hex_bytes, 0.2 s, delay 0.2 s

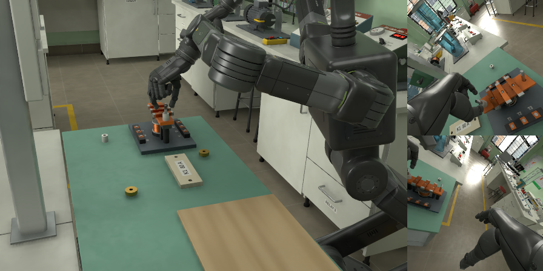R 20 337 1426, 0 100 0, -100 0 0, 96, tips 15 -12 123, 21 106 124, 4 106 125, -13 107 122, -28 104 102. L -101 424 1114, 0 100 0, 94 0 33, 16, tips 15 -25 124, 15 -68 126, 7 -44 67, -10 -41 60, -22 -40 54. Base. Camera 556, 1 42 91, 100 -2 0

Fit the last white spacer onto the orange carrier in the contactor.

7FE80780480080080000080080080080080080080080080080080080080080080091D5F686D800800800D348008008008008008007FA8097FF80380680E80680980E800800800
